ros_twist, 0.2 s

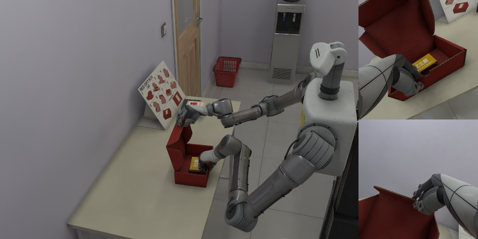R 677 -91 1097, 55 48 -68, 75 8 66, 0, tips 17 44 134, 29 56 134, 7 60 136, -12 61 132. L 521 -34 901, 1 -14 -99, -100 -8 0, 0, tips 17 -43 133, 24 -56 135, 7 -56 135, -11 -56 131. Base. Camera 163 1231 2064, 31 -78 -55, -94 -34 -5

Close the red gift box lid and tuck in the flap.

right_twist: {linear: {x: -0.038, y: -0.002, z: 0.042}, angular: {x: -0.04, y: 0.22, z: 0.00}}
right_gripper: {position: 0.000}
right_thumb: {thumb_x: 0.000, thumb_y: 0.000, thumb_z: 0.000}
right_index: {index_x: 0.000, index_y: 0.000, index_z: 0.000}
right_middle: {middle_x: 0.000, middle_y: 0.000, middle_z: 0.000}
right_ring: {ring_x: 0.000, ring_y: 0.000, ring_z: 0.000}
left_twist: {linear: {x: 0.001, y: -0.002, z: -0.001}, angular: {x: 0.00, y: 0.00, z: 0.00}}
left_gripper: {position: 0.000}
left_thumb: {thumb_x: 0.000, thumb_y: 0.000, thumb_z: 0.000}
left_index: {index_x: 0.000, index_y: 0.000, index_z: 0.000}
left_middle: {middle_x: 0.000, middle_y: 0.000, middle_z: 0.000}
left_ring: {ring_x: 0.000, ring_y: 0.000, ring_z: 0.000}
cmd_vel: {linear: {x: 0.000, y: 0.000}, angular: {z: 0.00}}
